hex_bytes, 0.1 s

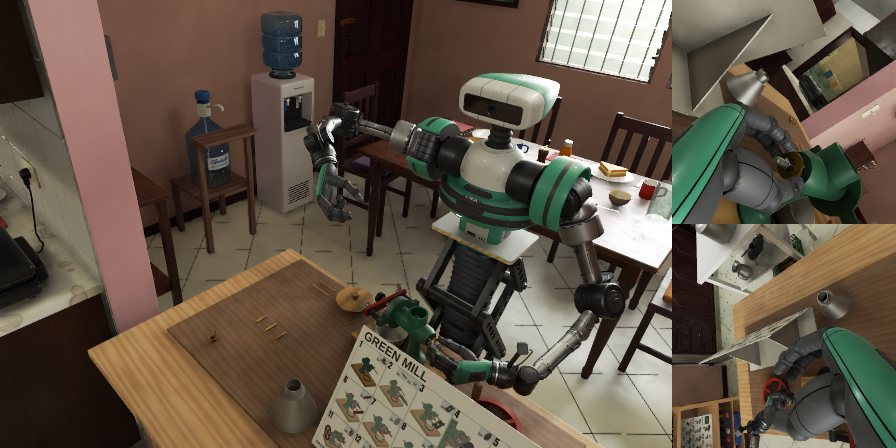R 60 567 1010, 78 23 -58, -58 60 -55, 33, tips 15 23 125, 24 71 125, 6 71 125, -10 40 66, -21 39 59. L 291 887 879, -61 -3 79, 79 0 61, 23, tips 16 -28 125, 24 -66 125, 6 -65 125, -10 -43 56, -22 -42 51. Base. Camera 1026, 2 52 85, 100 -4 0

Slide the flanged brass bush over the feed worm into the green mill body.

800800800800800800A828008008008008008008008008008008008008008008008057F5803800800800EAB800800800800800800800800800800800800800800800800800800
